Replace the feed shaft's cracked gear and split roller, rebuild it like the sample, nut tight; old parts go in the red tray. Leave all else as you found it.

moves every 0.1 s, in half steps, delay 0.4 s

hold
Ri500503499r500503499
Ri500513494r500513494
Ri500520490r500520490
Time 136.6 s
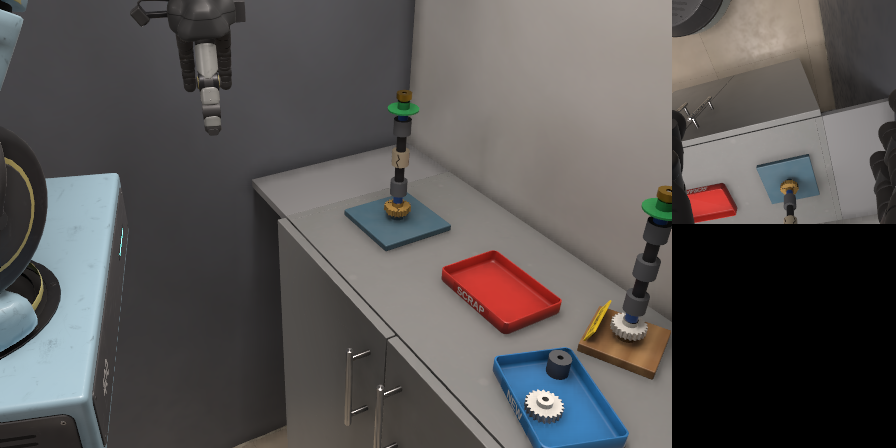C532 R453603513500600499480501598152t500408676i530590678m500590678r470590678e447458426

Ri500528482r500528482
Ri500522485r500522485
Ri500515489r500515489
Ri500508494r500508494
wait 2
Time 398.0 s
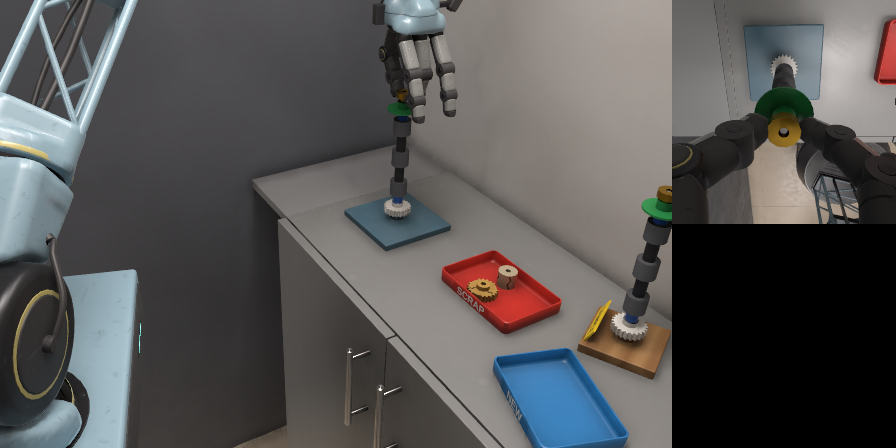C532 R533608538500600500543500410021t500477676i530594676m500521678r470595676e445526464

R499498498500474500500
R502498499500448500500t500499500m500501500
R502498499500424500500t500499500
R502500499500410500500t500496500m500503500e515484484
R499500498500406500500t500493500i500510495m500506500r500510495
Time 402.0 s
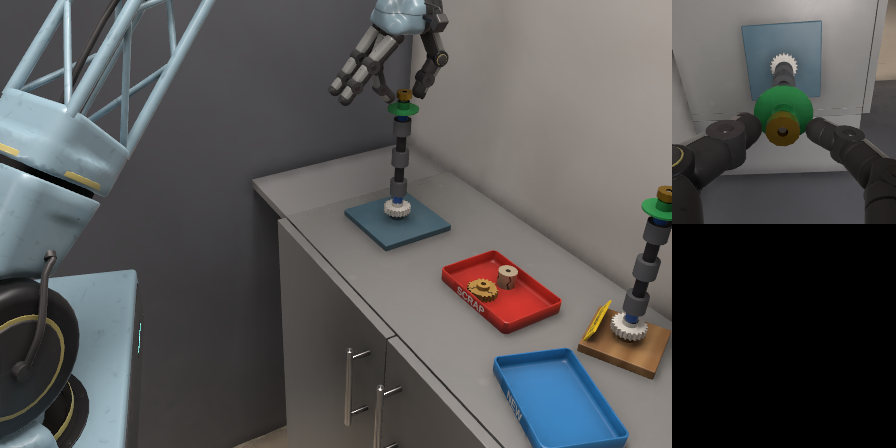C532 R533608538500600500408500460033t500471676i530625657m500527678r470618663e475513441

R500500500500500500500t500502499m500497498
R500500500500516500500t500505498i500496504m500492497r500503497
R499500498500538500500t500507497i500493506m500488495r500498501
R499500498500564500500i500493506m500489496r500494504e478498511
R499500498501584502500i500492506m500489496r500494505
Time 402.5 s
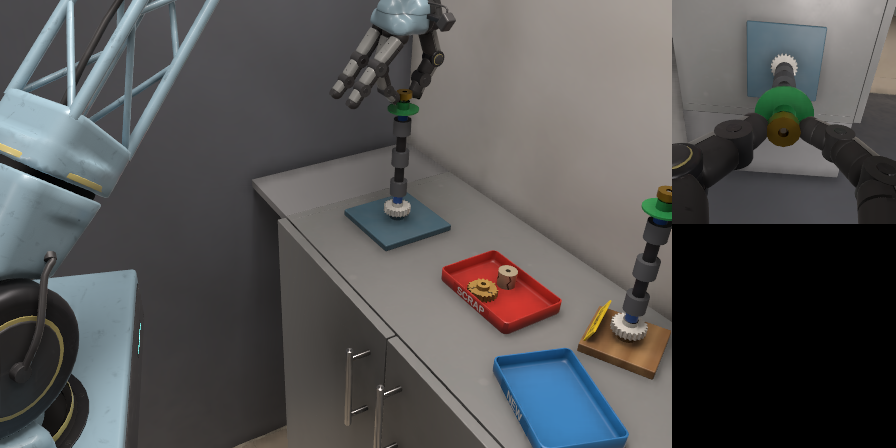C532 R533608538500600500414500448023t500476676i530625657m500521679r470619662e476513440

R500498500500590500500t500507498i500492506r500496503
R502498499500590500500i500492506r500499501
R500500500500590500500i500492505r500498501
R499498498500590500500i500492505e473500515
R499498498500590500500i500492505
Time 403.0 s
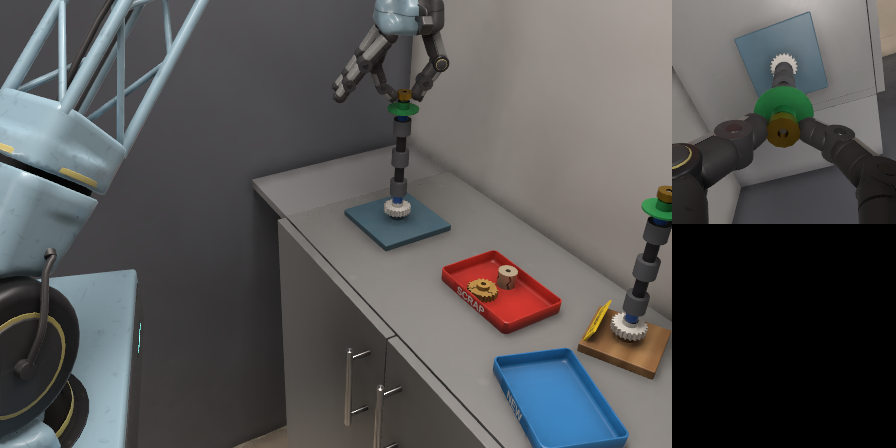C532 R533609538500600500400500493021t500476676i530616664m500520678r470610669e473513442

R500498500500590500500i500492505
R502498499501590502500
R500498497501590502500e476506515
R499498498500590500500
R499498498500590500500
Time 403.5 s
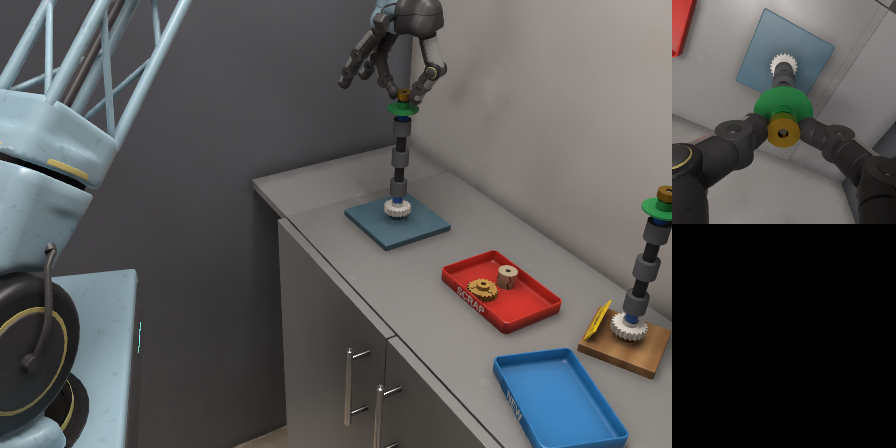C532 R533608538500600500425500566021t500476676i530605672m500521678r470604673e468513446

R500498500500590500500
R499500498500590500500
R499500498500590500500
R499498498500590500500e476508518
R500498500501590502500
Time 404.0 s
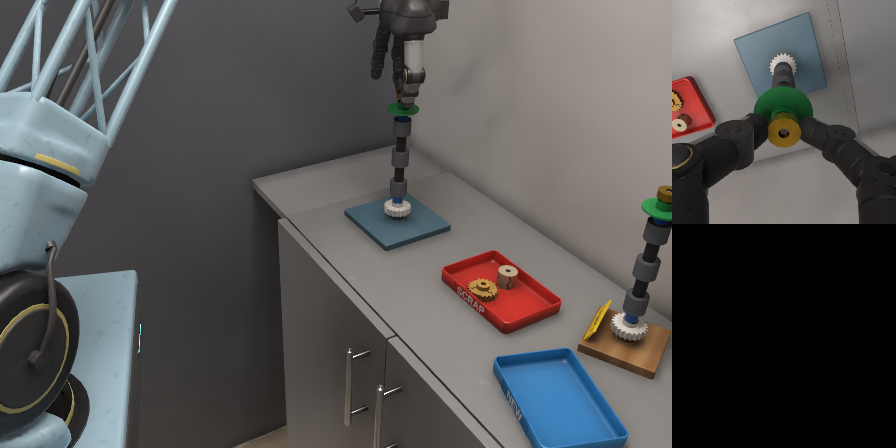C532 R533608538500600500493500600021t500477676i530600675m500521678r470603673e462514449

R500498500500590500500
R500498497500590500500e477512517
R499500498500590500500
R499498498501590502500
R502498499501590502500
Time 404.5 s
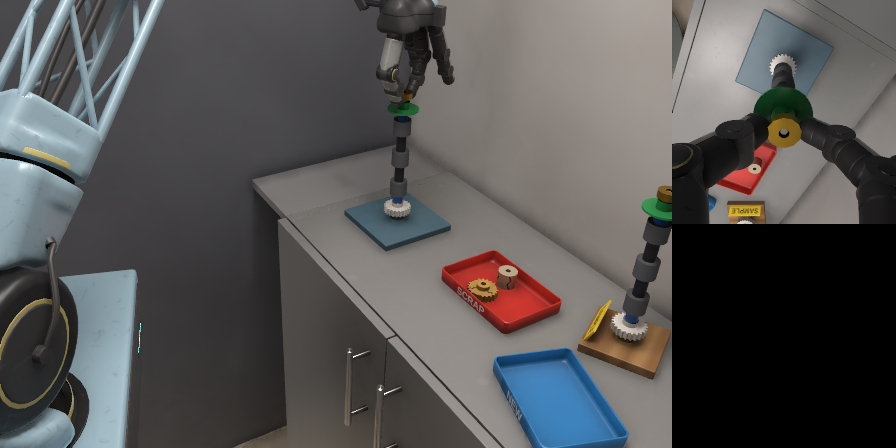C532 R533608538500600500566500575021t500477676i530600675m500521678r470603673e457516453

R500498500500590500500e477514519
R499498498500590500500
R499498498500590500500
R500498497500590500500
R500498500500590500500e481520518
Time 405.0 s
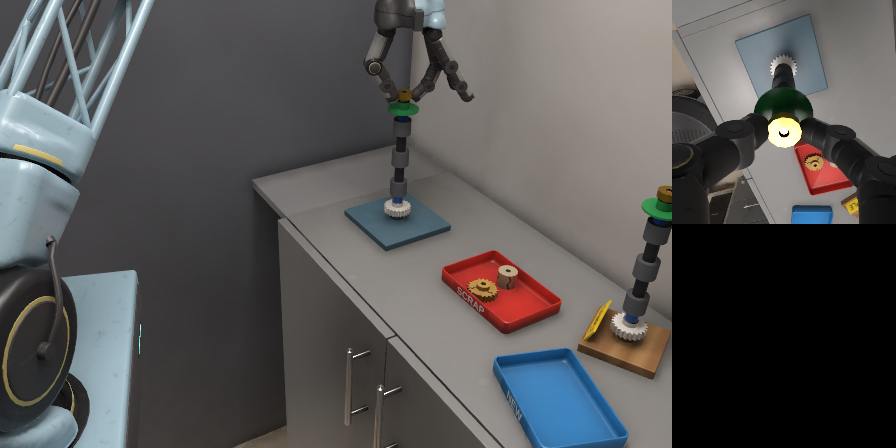C532 R533609538500600500600500507021t500477676i530600675m500521678r470603673e452519457

R500498500500590500500
R500498497501590502500
R499498498500572500500
R499498498500538500500
hold
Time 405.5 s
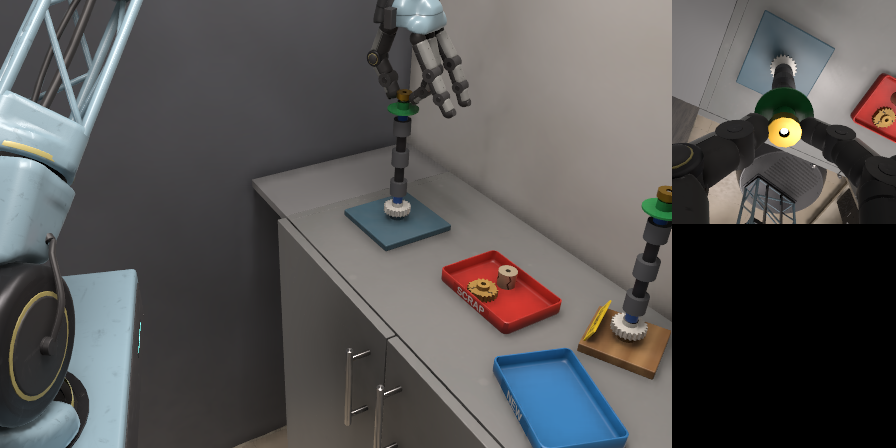C532 R533609538500600500575500434021t500477676i530600675m500521678r470603673e447523461

hold
Rt500505498m500491497r500503498
R502498499500496500500t500502499m500497499r500501499
R502498499500488500500t500499500m500501500r500501500
R499498498500474500500
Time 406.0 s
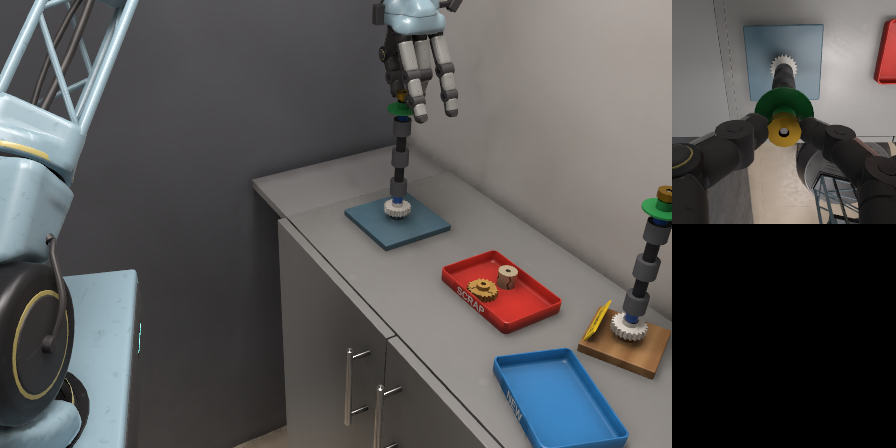C532 R533609538500600500543500410021t500477676i530600675m500521678r470603673e445525464

R499498498500448500500t500499500m500501500e505492493
R499500498500424500500t500499500m500501500
R502500499500410500500t500497500i500503498m500503500r500502499
R500500500500406500500t500493500i500510494m500506500r500509494
R500498500500406500500t500494500i500515491r500513491e516486484
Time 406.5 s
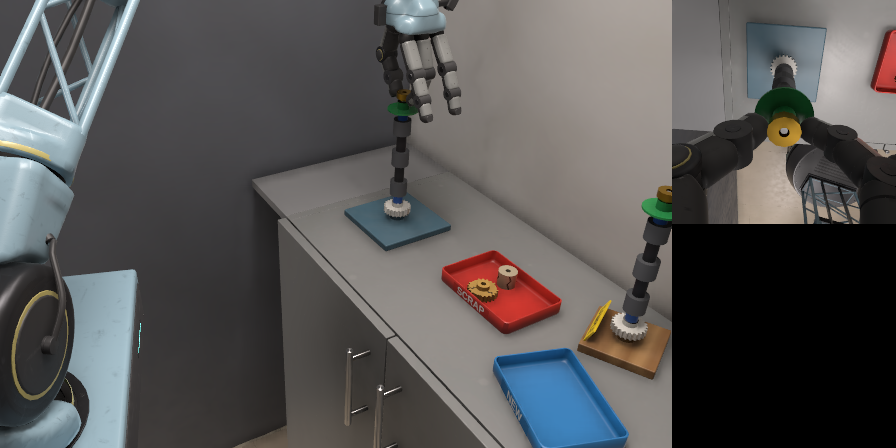C532 R533608538500600500551500414024t500475676i530600675m500523678r470602674e446525463

R500498500500406500500t500496500i500515490r500508494
R500500500500408500500t500499500i500512491m500501500r500512490
R502498499502408499500i500509493r500510492
R499498498502408499500i500508493r500510492
R499500498499408498500e515488484
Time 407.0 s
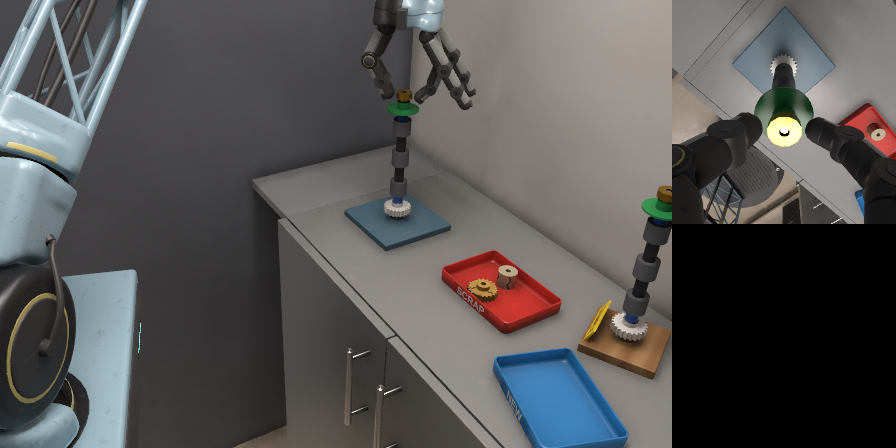C532 R533608538500600500598500479036t500469676i530611668m500529679r470612668e449521460

R500500500499408498500
R500500500500406500500i500504496
R500498497500406500500e520490483
R500500497500408500500i500505496r500501499
R498500501500408500500
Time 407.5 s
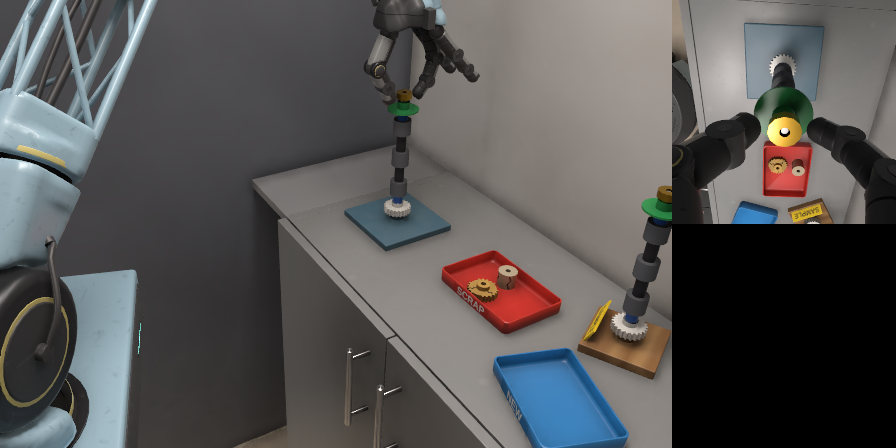C532 R533609538501600500583500556037t500469676i530621660m500529679r470624658e454517455

R500498500500408500500i500504496
R503498497499408498500i500501499
R502500499499408498500r500502498e518494487
R500500500500408500500
R499498498500408500500
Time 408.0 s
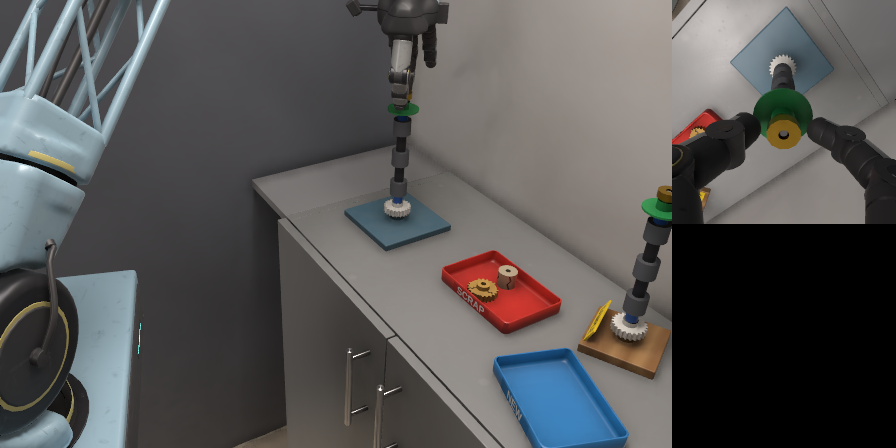C532 R533609538500600500516500599037t500469676i530624658m500529679r470623658e460515451

R500498497500408500500
R500498500500406500500e520496486
R500500500500406500500
R498500501500408500500
R502500499500408500500
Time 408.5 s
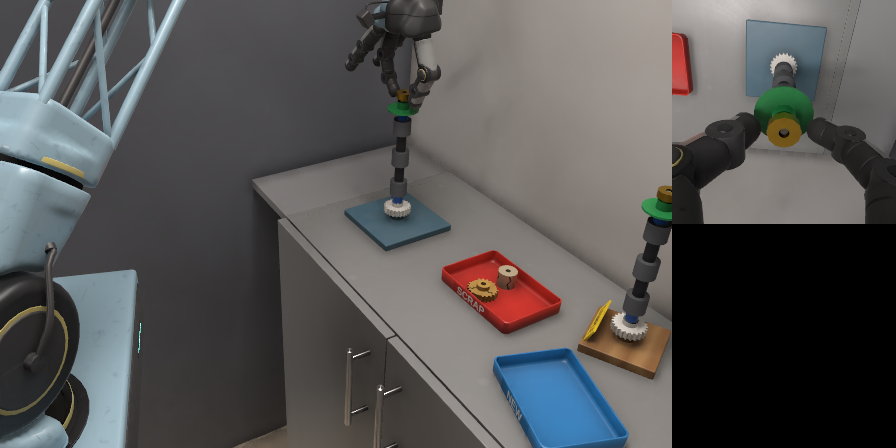C532 R533608537500600500440500580037t500469676i530625657m500529679r470623659e465513447

R502498499500408500500
R500500500500408500500e518500487
R499500498502414499500
R500500500502444499500
R502498499500476500500
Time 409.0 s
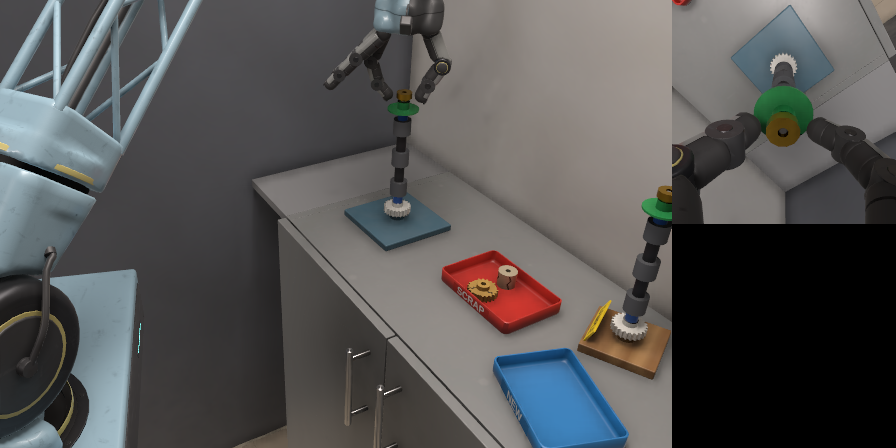C532 R533608538500600500402500520037t500469676i530625657m500529679r470623659e471513443

hold
hold
hold
R499500498500494500500t500504500m500495500r500502498
R499502498500486500500t500506500m500494500
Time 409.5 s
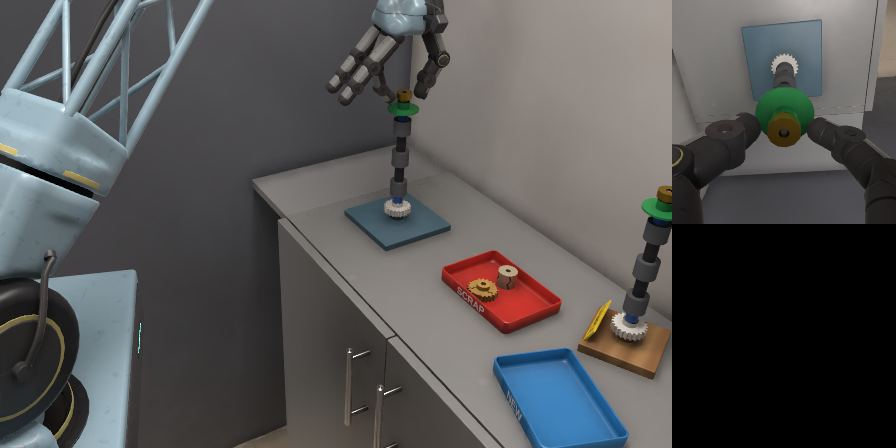C532 R533608537500600500407500463037t500469676i530625657m500529679r470623659e475512441

R500502500500480500500m500494500
R502500499500480500500t500506500m500494500
R502500499500486500500t500506500m500494500
Rt500506500m500494500
R499498498500508500500t500502499m500496499
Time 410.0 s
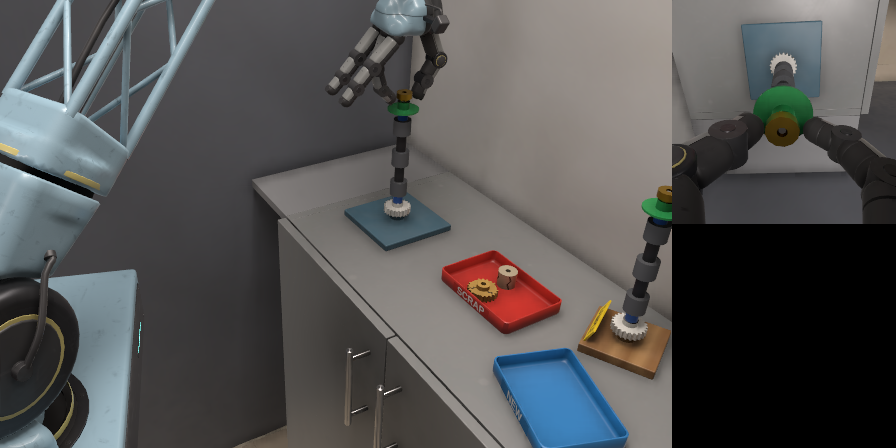C532 R533609538499600500409499459031t500471676i530625657m500526679r470622659e475513441

R499500498500524500500t500505498i500497503m500492497r500500499
R499500498500552500500t500507497i500493506m500488495r500496504
R500500500500576500500t500508497i500493506m500489496r500492506
R500498500500590500500i500492506m500490496r500492506e472500516
R500498500500592500500i500492506r500492506
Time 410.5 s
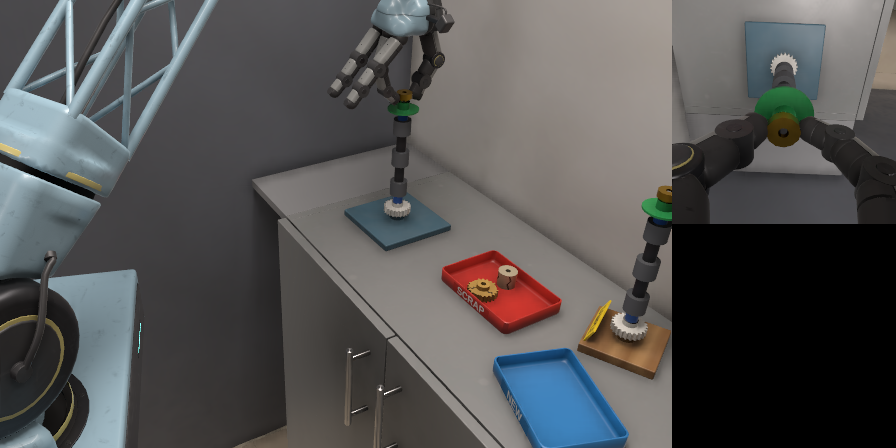C532 R533609538499600500413499452022t500476677i530625657m500521679r470622660e476513440

R499498498500592500500i500492506r500492505
R500498497500592500500i500492505r500493505
R499498498500592500500i500492505r500496503
R500498500500592500500i500493504r500496502
R499498498500592500500i500492504r500501499e473504518
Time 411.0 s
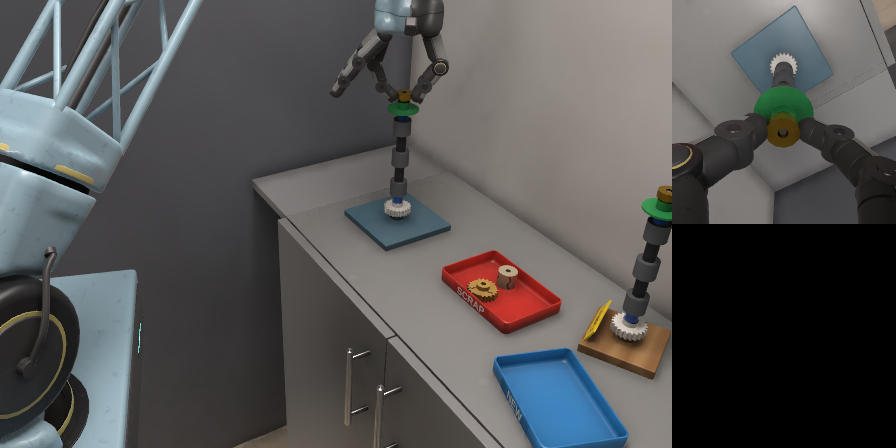C532 R533609538500600500401500512021t500476676i530615665m500520678r470612667e471513443

R499498498500592500500
R499498498500592500500i500494503
R500498497501590502500i500494503
R500498497501590502500e476506515
R499498498500592500500
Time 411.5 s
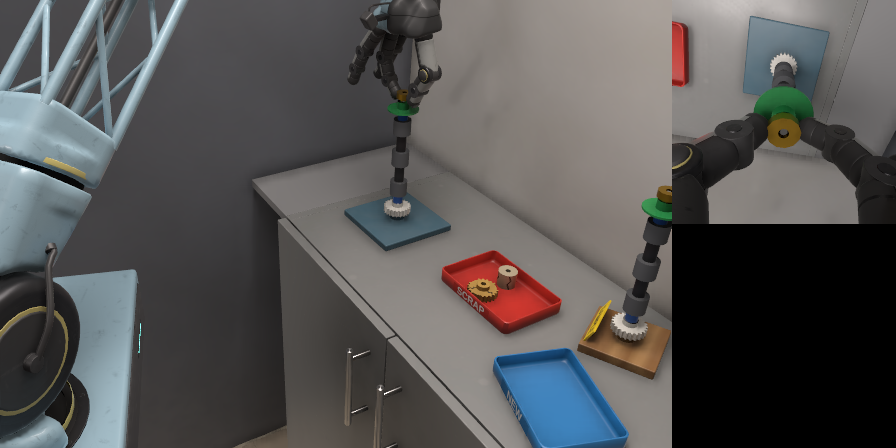C532 R533609538500600500446500584021t500476676i530602673m500521678r470602674e466513447

R499498498500592500500
R499498498500592500500
R499498498501592502500
R500498500500592500500e477512519
R499498498500592500500
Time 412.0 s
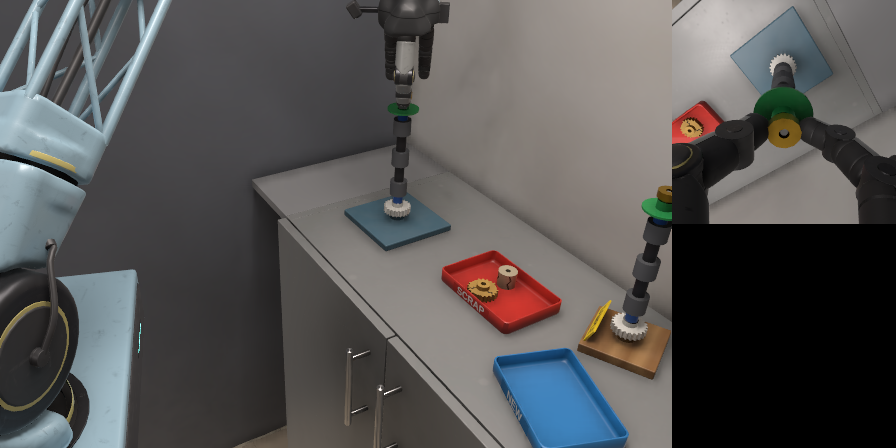C532 R533609538500600500522500597021t500477676i530596676m500521678r470603674e460515451

R499498498500592500500
R499498498501590502500
R500498500501590502500e479516518
R500498500500592500500
R499498498500592500500
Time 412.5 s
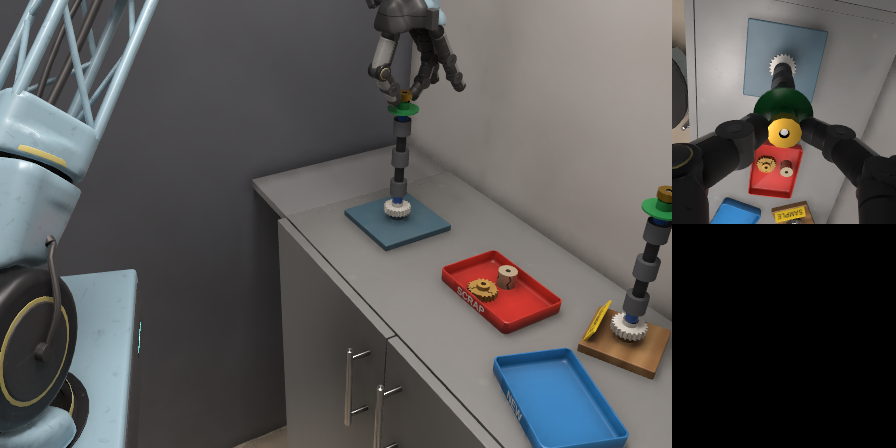C532 R533609538501600500586500552021t500477676i530595676m500521678r470603674e455517455

R499498498500592500500
R499498498501586502500
R500498500500556500500
hold
R499498498500504500500
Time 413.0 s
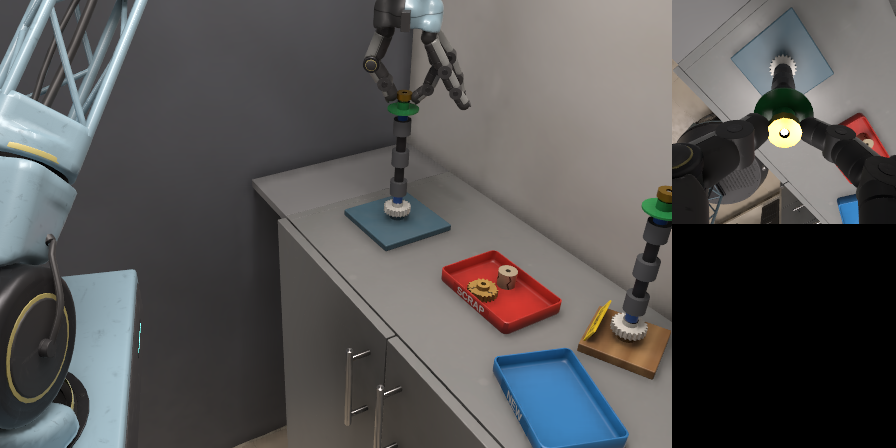C532 R533609538500600500597500475021t500477676i530595676m500521678r470603674e450521459

hold
hold
R500498500500502500500t500513495i500504498m500477491r500508495e497506505
R502498499500508500500t500523490i500505497m500463481
R499498498500514500500t500530485i500503498m500454473
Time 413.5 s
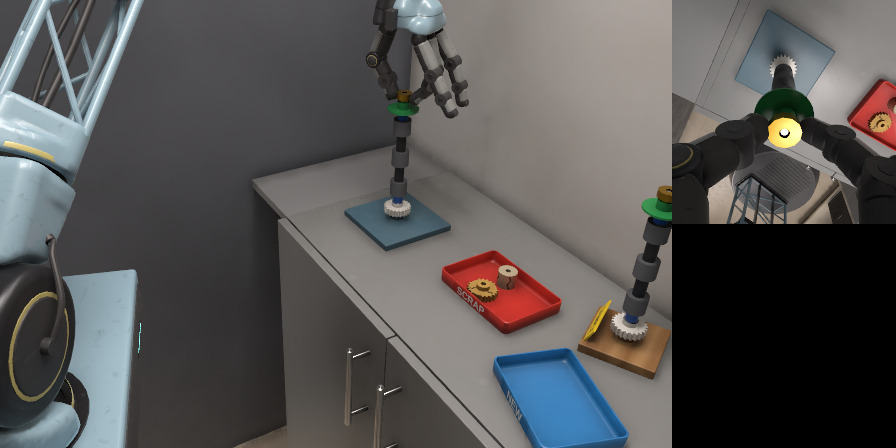C532 R533609538500600500583500445021t500477676i530595676m500521678r470603674e448522461

R499496498500520500500t500530485i500499500r500502498
R499496498500524500500t500531485i500497502m500454473r500499500
R499496498501524502500i500497502r500499501
R499496498501524502500r500495503
R499496498500524500500t500530486i500498501r500493504
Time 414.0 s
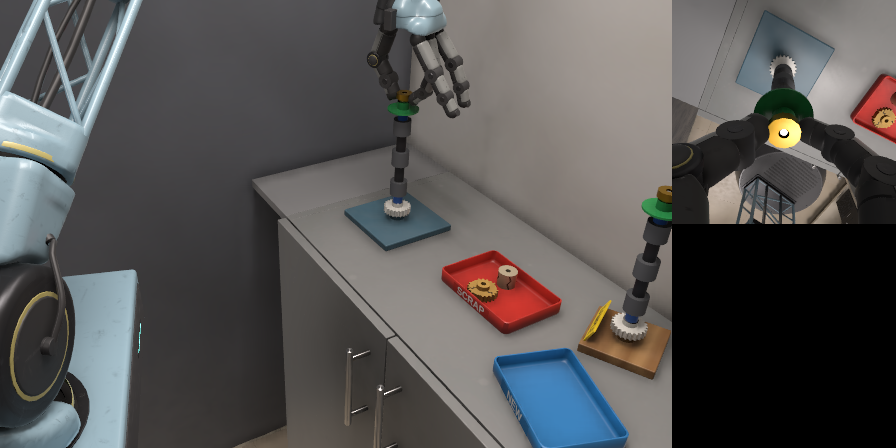C532 R533609538500600500580500439019t500478675i530599674m500520678r470610669e447523462

R499496498500524500500r500496502
R499496498500524500500r500497502
R500496497501524502500i500499500r500496502
R499496498501524502500
R500496497501524502500r500499500
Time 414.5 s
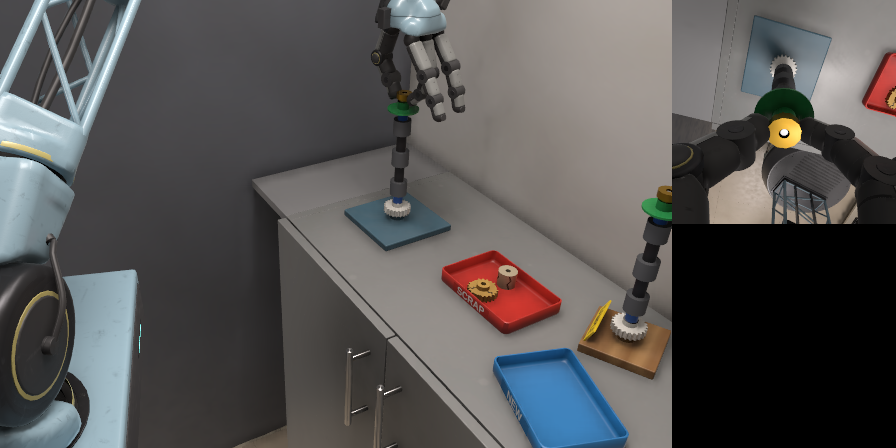C532 R533609538501600500565499424019t500478675i530596676m500520678r470604673e446524462

R499496498500524500500r500499500
R499496498500524500500r500498501
R499496498500522500500e492508506
R499496498500516500500r500496501
R499496498500510500500
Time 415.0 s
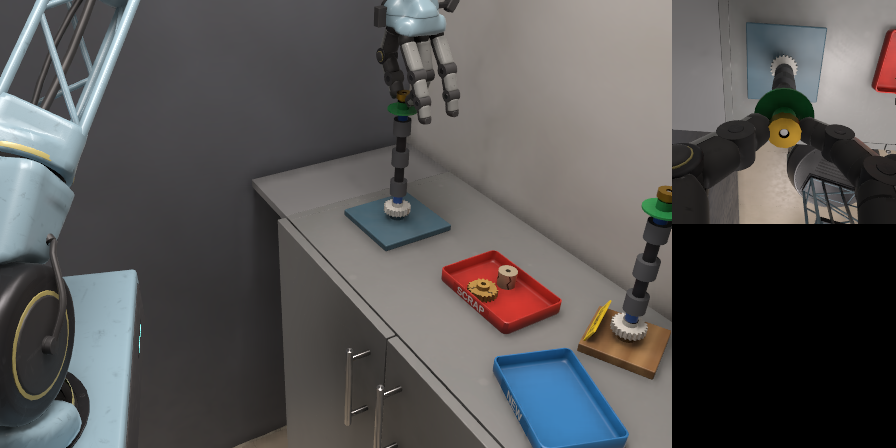C532 R533609538500600500549500413019t500478675i530594676m500520678r470600674e445525463

R500496497501508502500
R500496497501508502500
hold
R499496498500506500500
R499496498500506500500
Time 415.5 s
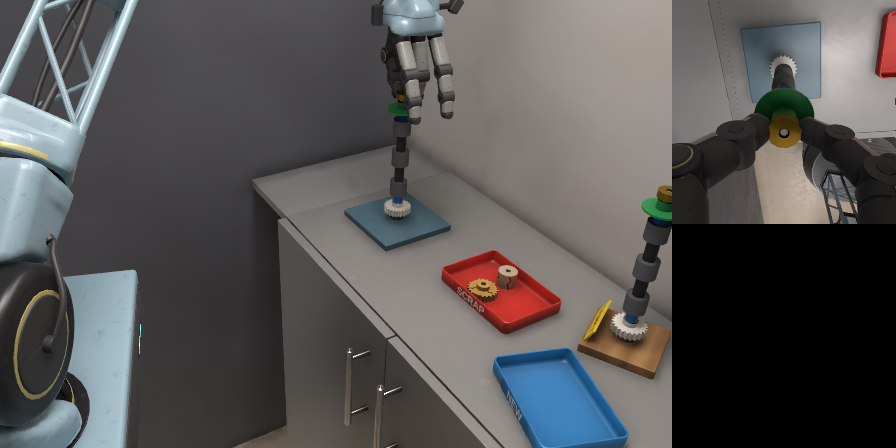C532 R533609538500600499537499407019t500478675i530594676m500520678r470595676e444527464

R499496498500508500500
hold
R499496498502506499500
R499496498502506499500
R499496498501506502500
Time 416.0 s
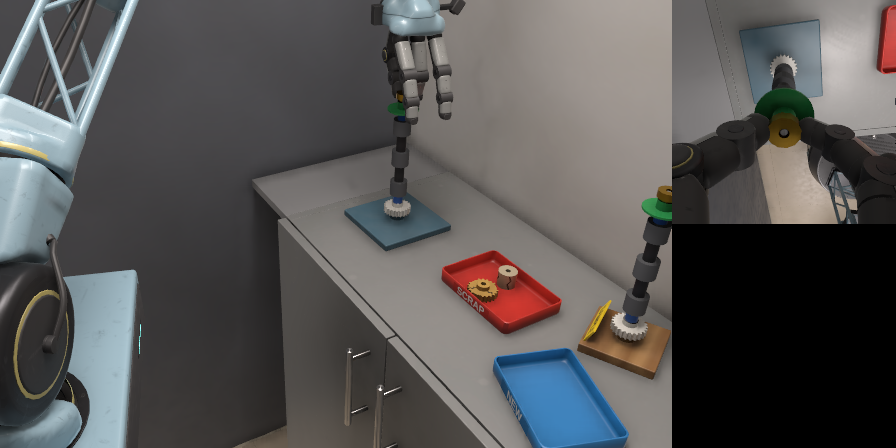C532 R533609538500600499533499406019t500478675i530594676m500520678r470595676e444527465

R502496499501506502500
R502496499501506502500
R499496498500508500500
R499496498500508500500
hold
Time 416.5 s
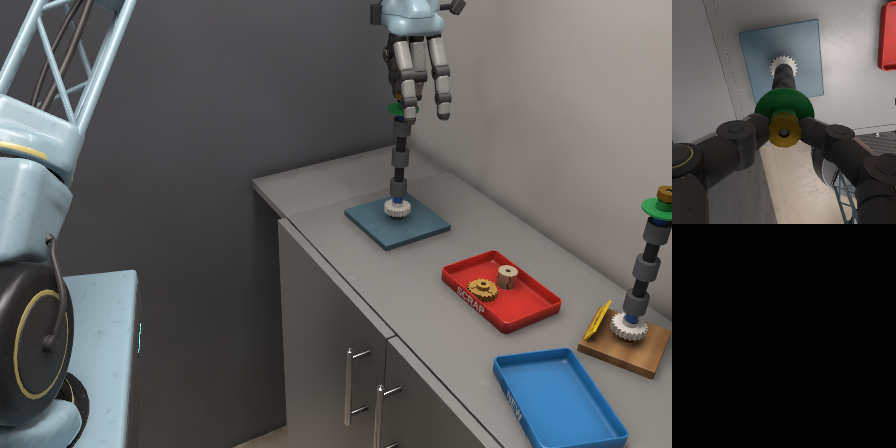C532 R533609538500600500530500405019t500478675i530594676m500520678r470595676e444527465

R499496498500506500500
R499498498500500500500
hold
hold
hold
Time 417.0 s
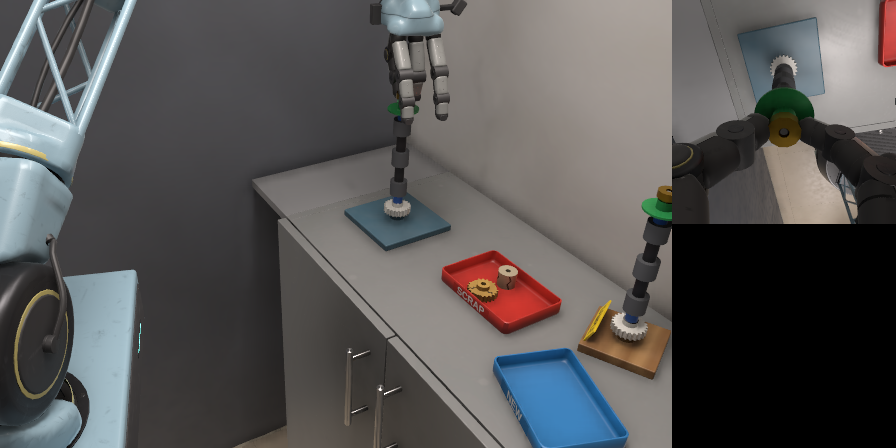C532 R533609538500600500527499404019t500478675i530594676m500520678r470595676e444527465

hold
Rt500525489m500462480r500499501
R500498497501502502500t500510496m500484494r500500501
Rt500499500m500500501r500500499
Rm500501500r500500499
hold
R500498500t500500499m500500499r500501500
R500486500t500498499i500502499m500502499r500502499
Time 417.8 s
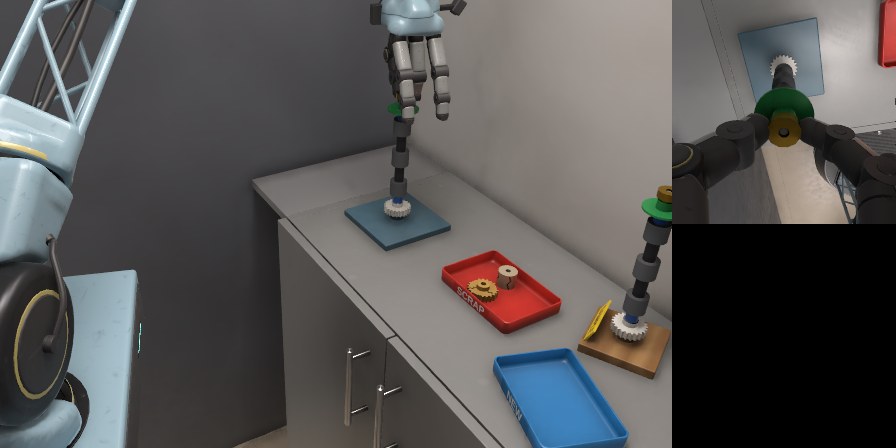C532 R533609538500600500528500404020t500477676i530594676m500520678r470595676e444527465

R499470498t500494500i500510495m500506500r500509496
R492444496t500489500i500517491m500511499r500515492
R476430494t500488500i500517490m500512500r500521488
R443440488t500488500i500516489m500512500
R411462481t500488500i500514490m500511500r500512491e423452471
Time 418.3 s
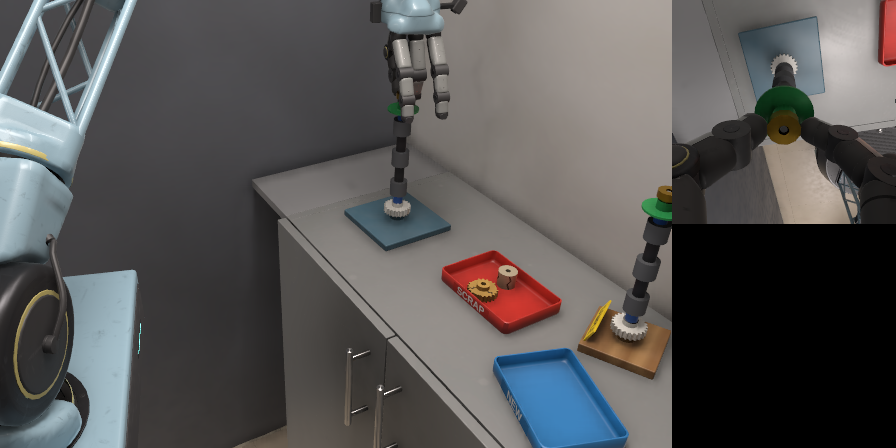C532 R533608538500600500527500404025t500475675i530595676m500523678r470596675e444527464

R390480478t500488500m500511500r500509493e405450468
R384482478500500500500i500507495e404450461
R384486478t500495500i500503497e410452456
R388486477r500501499e420458455
R408488481
